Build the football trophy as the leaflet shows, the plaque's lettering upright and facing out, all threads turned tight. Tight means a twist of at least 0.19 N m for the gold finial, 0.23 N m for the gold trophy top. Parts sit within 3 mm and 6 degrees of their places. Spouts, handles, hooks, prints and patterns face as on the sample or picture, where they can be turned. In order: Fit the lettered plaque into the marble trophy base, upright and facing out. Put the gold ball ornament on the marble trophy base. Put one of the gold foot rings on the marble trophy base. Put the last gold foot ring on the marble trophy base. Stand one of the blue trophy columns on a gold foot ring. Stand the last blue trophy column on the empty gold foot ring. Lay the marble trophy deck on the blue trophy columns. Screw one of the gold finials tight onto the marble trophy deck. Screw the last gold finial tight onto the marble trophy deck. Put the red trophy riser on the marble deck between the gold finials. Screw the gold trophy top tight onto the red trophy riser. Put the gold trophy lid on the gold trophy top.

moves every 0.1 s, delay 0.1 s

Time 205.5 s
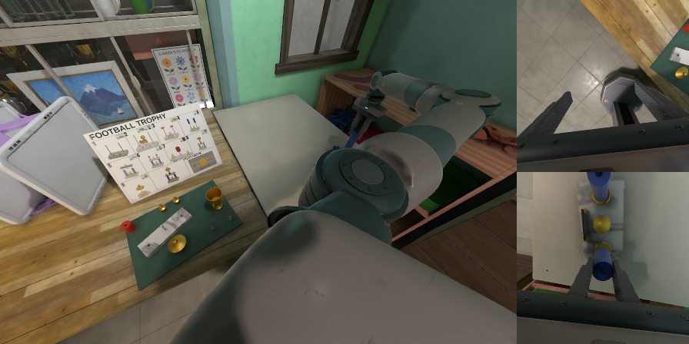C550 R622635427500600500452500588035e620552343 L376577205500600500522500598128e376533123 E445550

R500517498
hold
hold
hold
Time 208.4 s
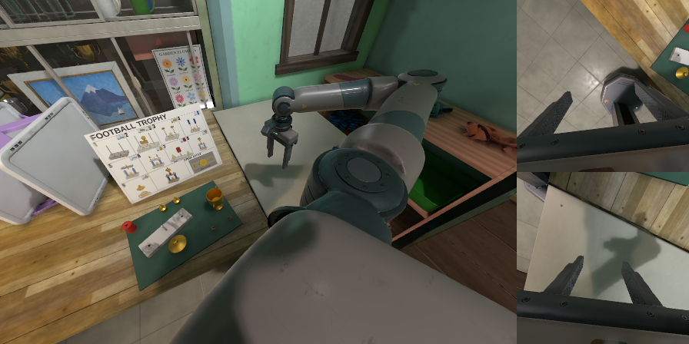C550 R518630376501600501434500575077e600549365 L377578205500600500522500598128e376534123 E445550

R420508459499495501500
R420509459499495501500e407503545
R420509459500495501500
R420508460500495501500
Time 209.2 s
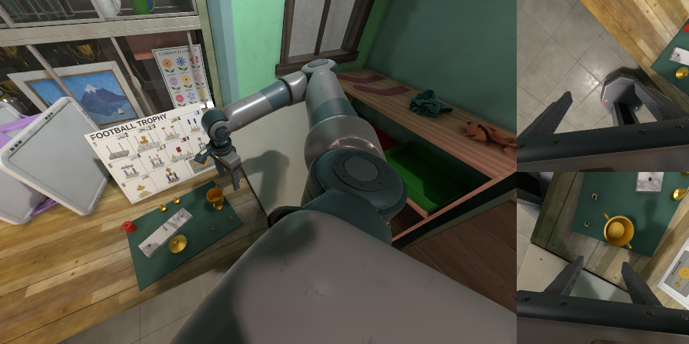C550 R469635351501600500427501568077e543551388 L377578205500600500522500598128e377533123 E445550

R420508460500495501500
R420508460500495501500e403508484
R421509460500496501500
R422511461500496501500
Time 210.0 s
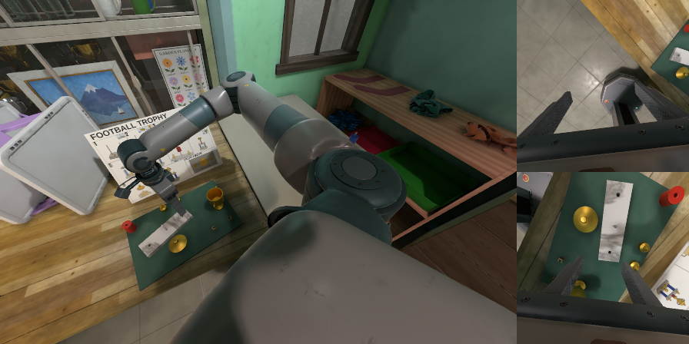C550 R421643327501600500421501561077e487557378 L377578205500600500522500598128e377533123 E445550

R487524494
R497514498
R500505500
hold
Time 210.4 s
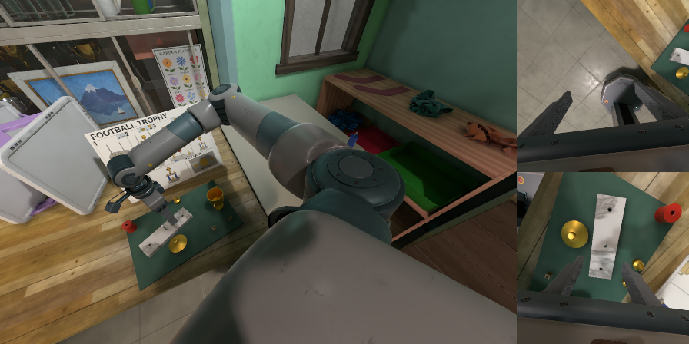C550 R414651324501600500420501560077e479563373 L377578205500600500522500598128e377533123 E445550

hold
hold
hold
hold
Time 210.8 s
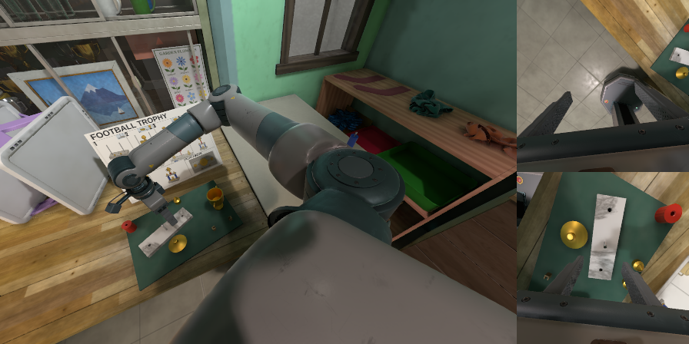C550 R414652323501600500420500559077e479563373 L377578205500600500522500598128e377533123 E445550

R502500502
R503500502
hold
hold
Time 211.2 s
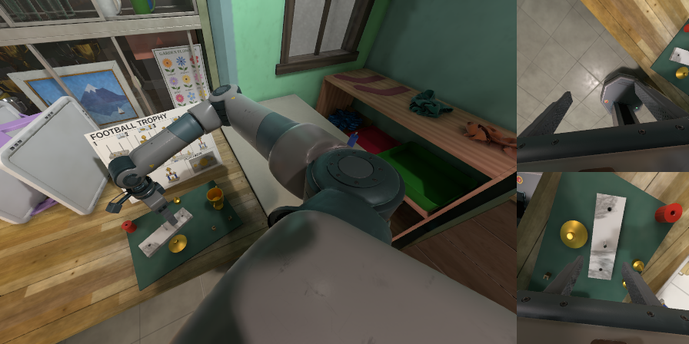C550 R414652324500600500420500560077e479563373 L377578205500600500522500598128e377533123 E445550

hold
hold
R502507500
R502516501
R502527500e498513496
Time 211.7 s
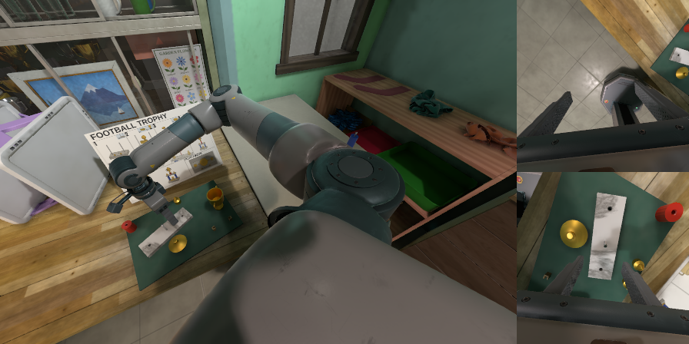C550 R414652324500600500420500559077e480564374 L377578205500600500522500598128e377533123 E445550

R501534500
R501536500
R501537500
R501530500
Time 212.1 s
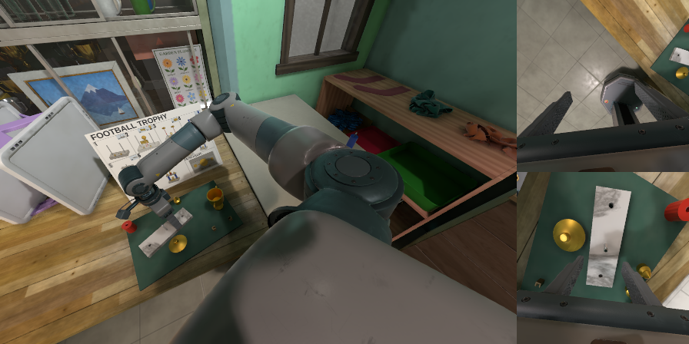C550 R414663324501600500420500559077e479569372 L377578205500600500522500598128e377533123 E445550

R501523501
R501513501
hold
R502502500
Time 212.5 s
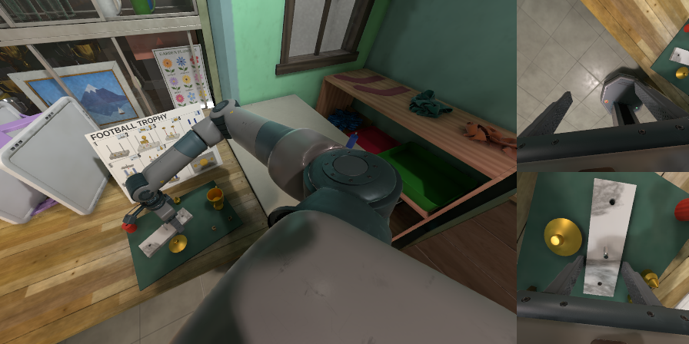C550 R414670324501600500420500559077e479574371 L377578205500600500522500598128e377533123 E445550

R502500500500500501460
R502499500500500500460
R501499500500500500460
R501499500500500500490
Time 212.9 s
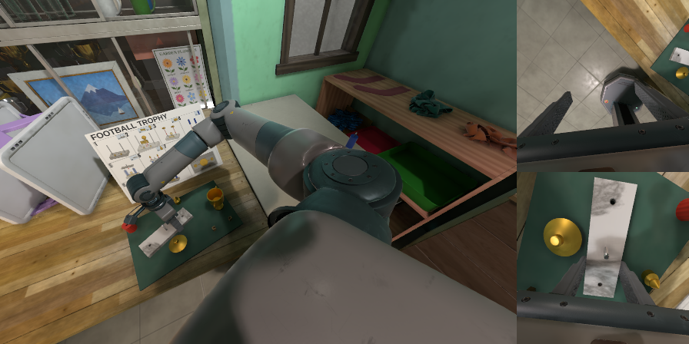C550 R414671324500600500420500559063e479574371 L377578205500600500522500598128e377533123 E445550

R501499500500500500490
R501499500500500500490
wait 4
R502487500
R502473500
R502452501
R506435503
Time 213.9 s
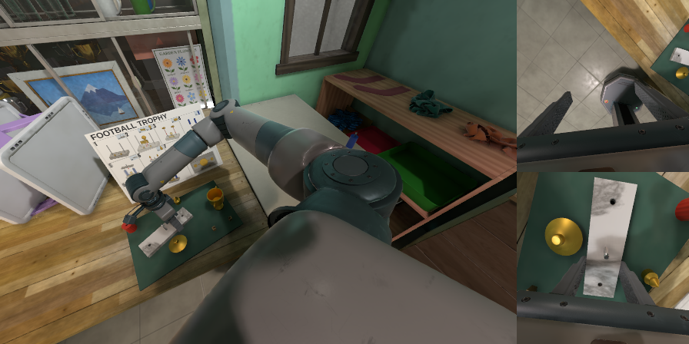C550 R414669324501600501420500559063e479573371 L377578205500600500522500598128e377533123 E445550

R518427508
R534429515499501500500e533457524
R552443523499502500500e551463529
R566459530
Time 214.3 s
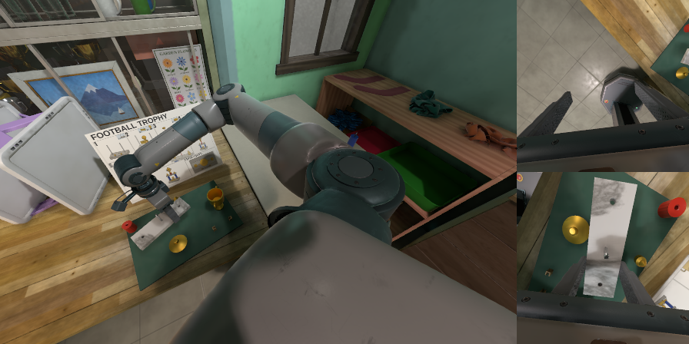C550 R418649326500600501420500559063e484561376 L377578205500600500522500598128e378533123 E445550

R575474534499503500500
R580482536
R581486537500503500500
R581487537500503500500e594489514
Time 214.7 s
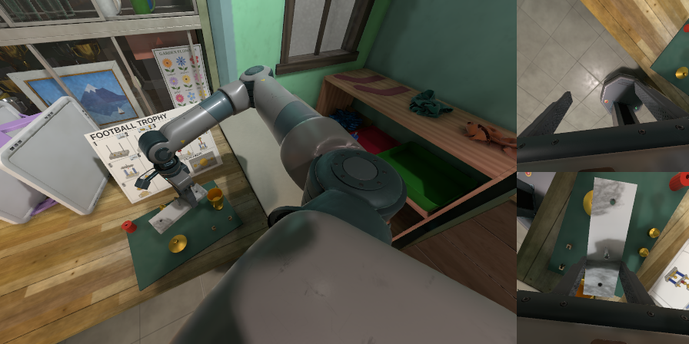C550 R438638336500600500421500561063e505554385 L377578205500600500522500598128e377533123 E445550

R581487537500503500500e596488507
R581488536500503499500
R582488536499503499500
R582488536499503500500
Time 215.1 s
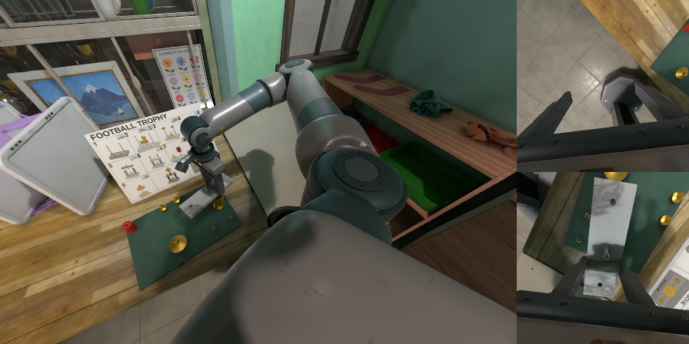C550 R459635346500600501423499563063e534551389 L377578205500600500521500598128e377533123 E445550

R582488536500503500500
R581487536500503500500
R580487536500503500500
R580487536500503500500
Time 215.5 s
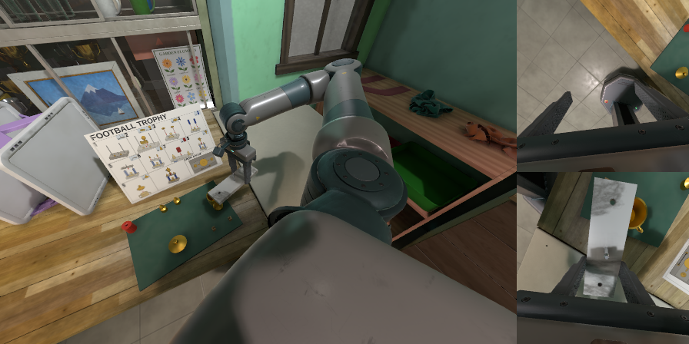C550 R486632359500600500425500566063e567549383 L377578205500600500522500598128e377534123 E445550

R580487535500503500500
R580487535500504499500e578501446
R580487535e572503444
R580487535500504499500e563505444
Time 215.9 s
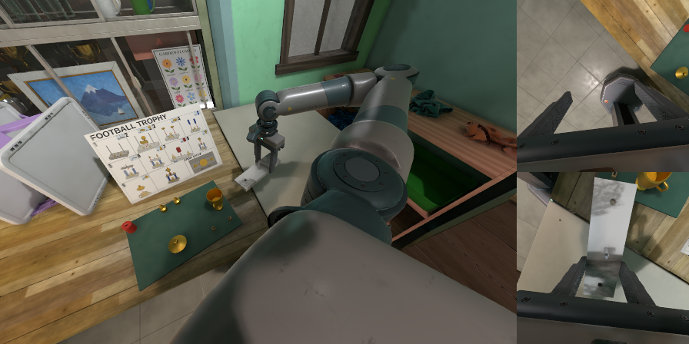C550 R510628371500600500427500568063e595548369 L377578205500600500521500598128e376534123 E445550

R580487535e555504445
R580487536500503500500e546503448
R580487536500503500500e541502450
R580487536501503500500e533502455
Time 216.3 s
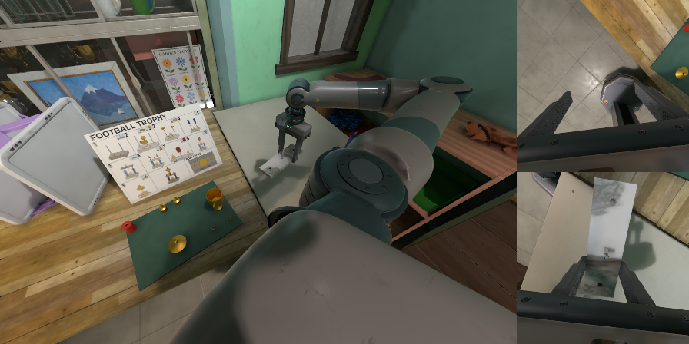C550 R532625381500600500429500570063e613550352 L377578205500600500522500598128e376534123 E445550

R580487536501503500500e527501460
R580487536501503500500e521499467
R580486536500503500500e517499472
R580486536500503499500e513498478
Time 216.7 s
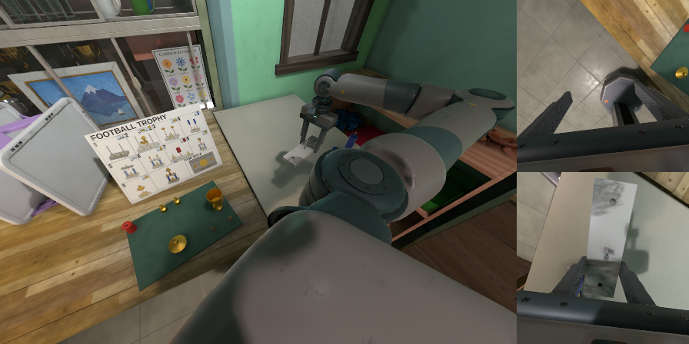C550 R559622394500600500431500572063e623551338 L377578205500600500522500598128e376534123 E445550

R579486536500503499500e508497486
R579486536501503499500e505496491
R579487536501504500500e502497496
R579489536e499498502
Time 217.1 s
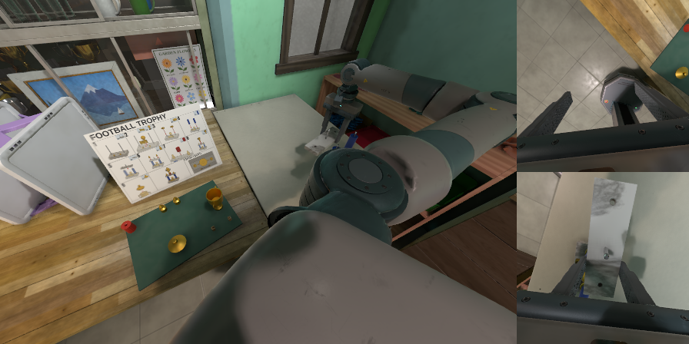C550 R583618405500600499433500574063e626549333 L376577205500600500522500598128e376533123 E445550

R576497534500503500500e495499509
R569507531500503499500e492502514
R551518523
R532523515
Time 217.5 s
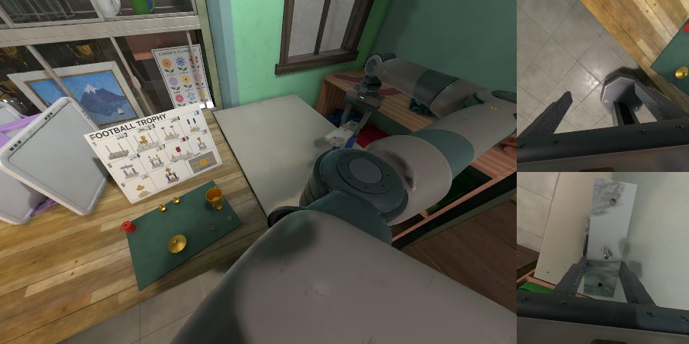C550 R604616415499600499435500576063e626549334 L376577205500600500522500598128e376533123 E445550

R515519507
hold
hold
hold
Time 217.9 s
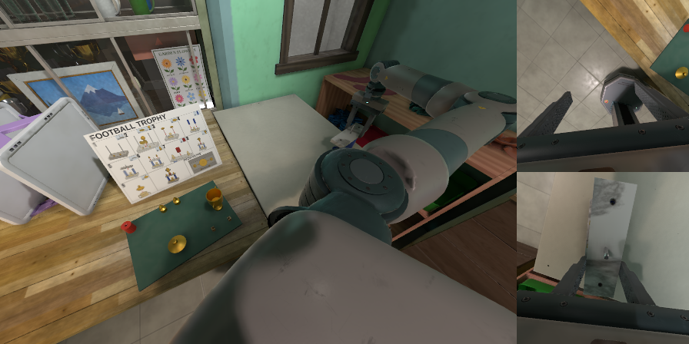C550 R614624420500600500437500577063e624551336 L376578205500600500522500598128e376534123 E445550

hold
hold
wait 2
R499497498
R498497497
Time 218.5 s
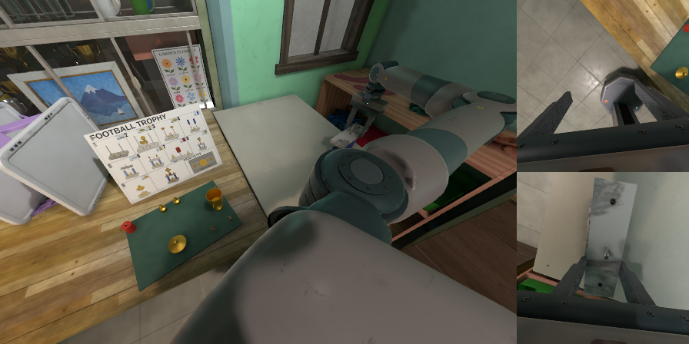C550 R614624421501600500437501577063e624551336 L376578205500600500522500598128e376534123 E445550

R498497497
R499497497500500501500
hold
hold
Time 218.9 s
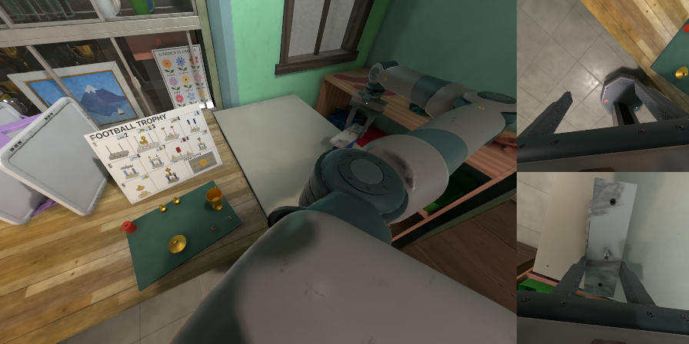C550 R614624420500600500437500577063e624551336 L376578205500600500522500598128e376534123 E445550

R500501498
R500505498
R500507498
R500507498
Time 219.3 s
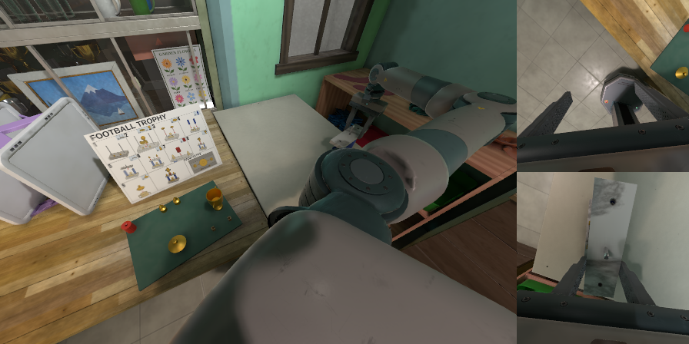C550 R614625420500600500437500577063e624551336 L376578205500600500522500598128e376534123 E445550

R500504498
hold
hold
hold
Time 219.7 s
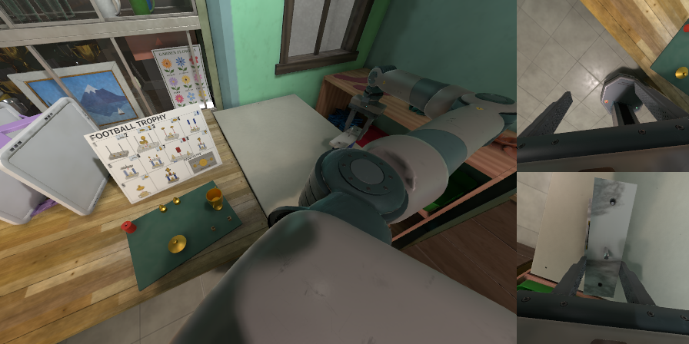C550 R614628420500600500437500577063e624551336 L376578205500600500522500598128e376534123 E445550

R500504498
R500510498
R500513498e499508500
R500513499500500500511
R500508499
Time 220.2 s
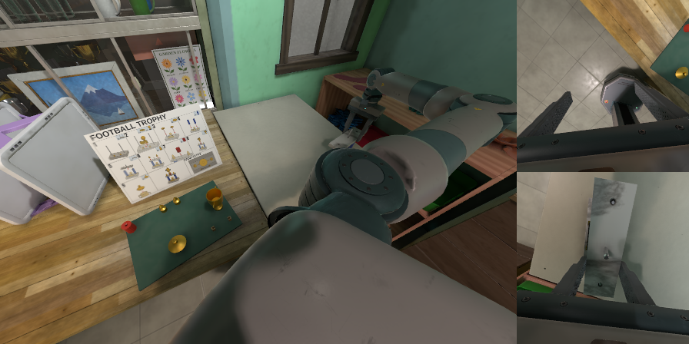C550 R614630420500600500437500577063e624552336 L376578205500600500522500598128e376534123 E445550

hold
hold
hold
hold
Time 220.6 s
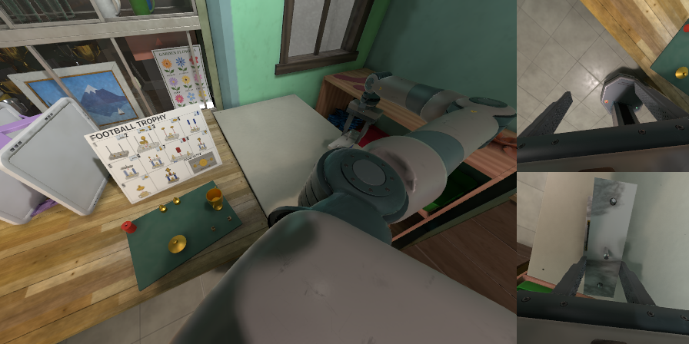C550 R614633420501600500437500577063e624554336 L376578205500600500522500598128e376534123 E445550

hold
hold
hold
R500487498
R500474498
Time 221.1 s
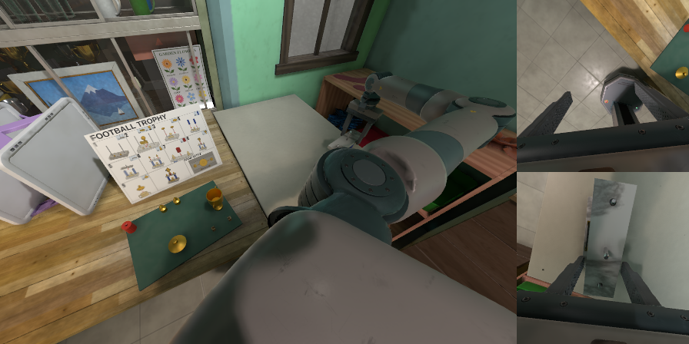C550 R614633420500600500437500577074e624554337 L376578205500600500522500598128e376534123 E445550

R498454497
R493440496500499500470e503483496
R477437491500497500500e503485495
R459445485500495500500e503489497
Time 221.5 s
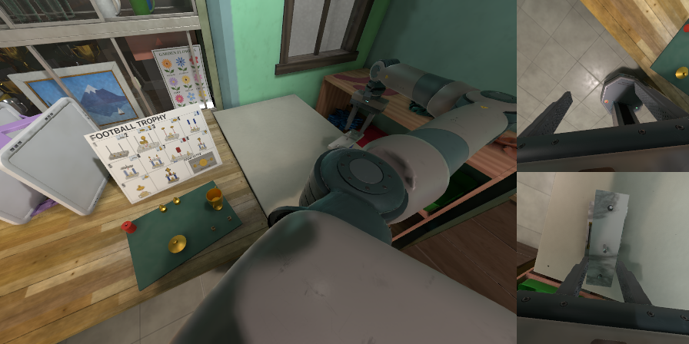C550 R613619420500600500436500577045e624550336 L376578205500600500522500598128e376533123 E445550

R441465479500494500500e502493497
R429486475500493500500e499498500
R423502473500492500500e497500504
R420511472500491500500e495503508
